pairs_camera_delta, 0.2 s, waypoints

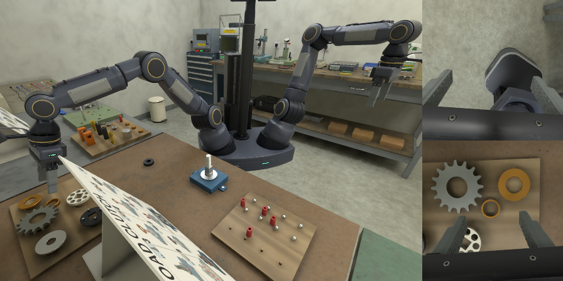R -470 121 569, -17 95 28, -78 -30 55, 73. L 623 -153 745, 2 87 49, -79 31 -52, 110. Base. Camera 464, -1 -87 -49

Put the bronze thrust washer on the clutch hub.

R: position x=-48 y=+17 z=-3 rotation rx=-1.8 ry=-0.4 rz=+0.9 | L: position x=+0 y=+0 z=+0 | base forward=+0 left=+0 turn_left=+0.0
